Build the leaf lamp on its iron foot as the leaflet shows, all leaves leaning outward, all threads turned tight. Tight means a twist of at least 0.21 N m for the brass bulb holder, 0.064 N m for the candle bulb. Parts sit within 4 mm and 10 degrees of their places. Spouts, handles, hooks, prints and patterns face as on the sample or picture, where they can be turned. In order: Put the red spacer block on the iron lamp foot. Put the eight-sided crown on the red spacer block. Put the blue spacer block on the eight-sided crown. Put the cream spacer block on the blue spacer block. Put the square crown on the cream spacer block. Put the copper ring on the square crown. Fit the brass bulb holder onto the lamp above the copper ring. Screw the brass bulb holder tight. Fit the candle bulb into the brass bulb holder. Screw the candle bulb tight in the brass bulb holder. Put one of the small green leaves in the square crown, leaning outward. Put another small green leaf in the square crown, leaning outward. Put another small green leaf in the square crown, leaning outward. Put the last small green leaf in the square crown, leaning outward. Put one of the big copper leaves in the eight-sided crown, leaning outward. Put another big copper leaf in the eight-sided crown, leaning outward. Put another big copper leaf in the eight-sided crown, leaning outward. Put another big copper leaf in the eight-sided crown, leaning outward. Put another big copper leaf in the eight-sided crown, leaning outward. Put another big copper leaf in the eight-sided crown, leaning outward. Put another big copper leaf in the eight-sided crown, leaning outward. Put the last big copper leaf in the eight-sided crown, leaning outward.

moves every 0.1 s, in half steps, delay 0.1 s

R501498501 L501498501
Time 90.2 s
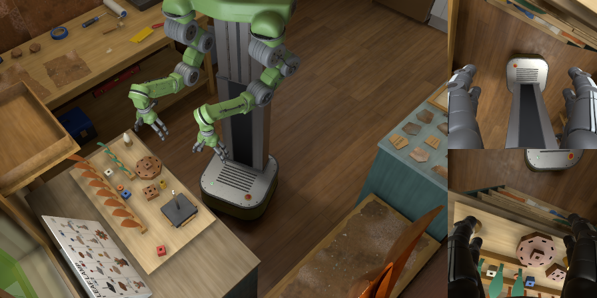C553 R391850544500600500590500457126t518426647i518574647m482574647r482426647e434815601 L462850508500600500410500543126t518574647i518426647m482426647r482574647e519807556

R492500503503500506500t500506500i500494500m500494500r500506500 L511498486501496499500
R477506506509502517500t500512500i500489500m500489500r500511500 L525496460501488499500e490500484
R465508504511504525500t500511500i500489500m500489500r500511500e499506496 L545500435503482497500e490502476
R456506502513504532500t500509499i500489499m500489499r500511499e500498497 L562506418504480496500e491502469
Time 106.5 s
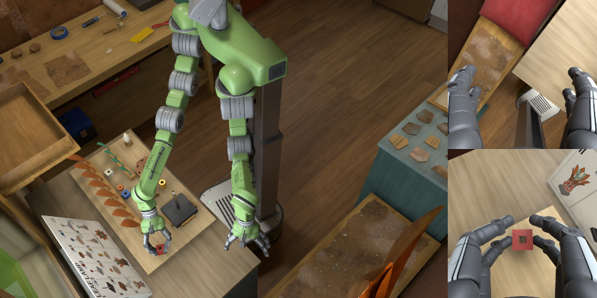C553 R412864403516579440403500474022t518480647i518519646m482523648r482477648e427791509 L499837391501598480402505521126t518574647i518426647m482426647r482574647e495800477

R510396530500496500500m500495499
R514396542501492499500r500505498
R517402556501484499500
R522410566503478500500m500494498r500506498
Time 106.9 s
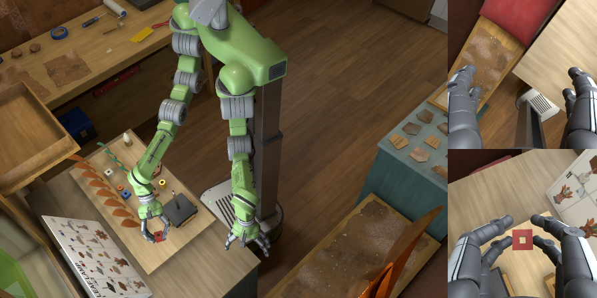C553 R414844409518579441404500471024t518480646i518520646m482522648r482478647e429790518 L499837391501598480402505521126t518574647i518426647m482426647r482574647e495800477

R526424579503474500500
R529434588501470499500m500493498r500506498e509502554
R530448597501468499500r500507498
R532458602501466499500m500493498
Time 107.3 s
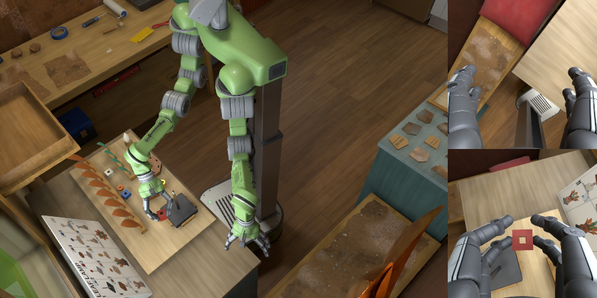C553 R420829425528579445411499454024t518480646i518520646m482522647r482478647e432789529 L499837391501598480402505521126t518574647i518426647m482426647r482574647e495800477

R533472600501466499500r500508498
R530484595500468497500m500492498
R527496578500476497500m500492497e514512545
R520504556r500509497
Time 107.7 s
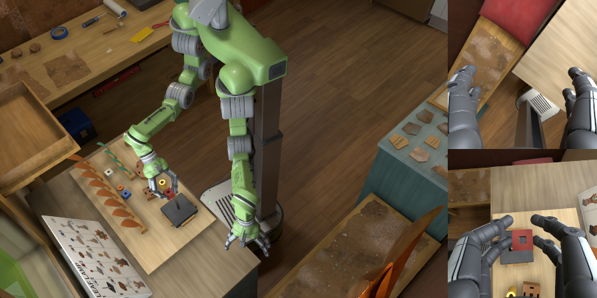C553 R426823445539579452423499436024t518480646i518520646m482522647r482478647e434790541 L499837391501598480402505521126t518574647i518426647m482426647r482574647e495800477

R511506531501494499500m500491497
R504502513
Rr500510497
Rm500490497
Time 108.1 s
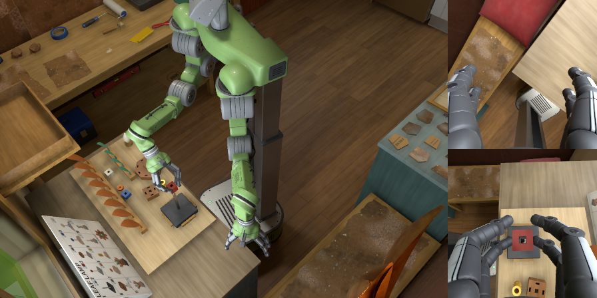C553 R428824450541579454425500434024t518480646i518520646m482522647r482478647e436792546 L499837391501598480402505521126t518574647i518426647m482426647r482574647e495801477

hold
Rr500511497
R503500506m500489497
Re500514503
R501500504
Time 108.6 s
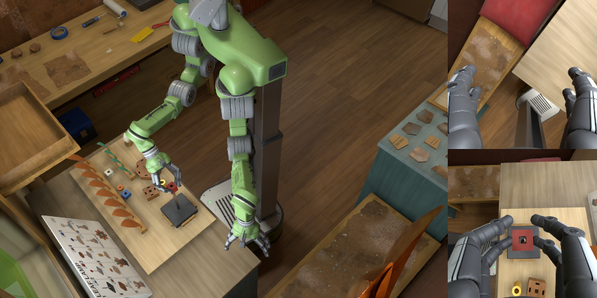C553 R428824450541579454425500433024t518480646i518520646m482522647r482478647e436792546 L499837391501598480402505521126t518574647i518426647m482426647r482574647e495801477

Rm500488497r500512497
hold
hold
Rm500487496r500513497
R501502504
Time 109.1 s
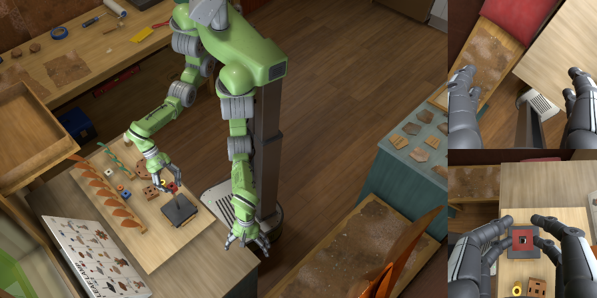C553 R428824450541579454425500433024t518480646i518520646m482522647r482478647e436793546 L499837391501598480402505521126t518574647i518426647m482426647r482574647e495801477

R500506506497502500500r500513496
R500512506m500486496
R499516504497502500500r500514495
R500518503
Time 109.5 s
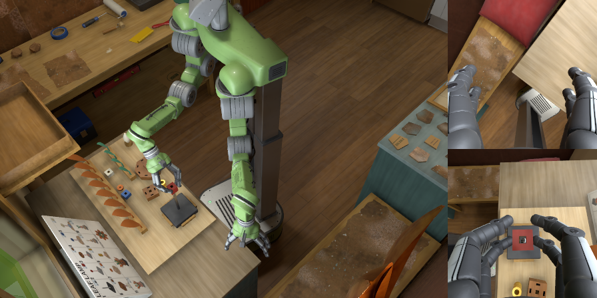C553 R428826450541578453425500434024t518480646i518520646m482522647r482479647e436794547 L499837391501598480402505521126t518574647i518426647m482426647r482574647e495801477

R501520504m500485495
R501520504
R501520504r500514495
R501512501m500484495
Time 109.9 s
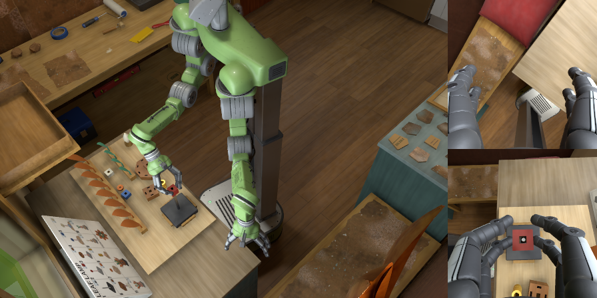C553 R428830451541578453425499434024t518480646i518520646m482522647r482479647e437796548 L499837391501598480402505521126t518574647i518426647m482426647r482574647e495801477

hold
R500500503m500484494
hold
Rm500483494r500515494
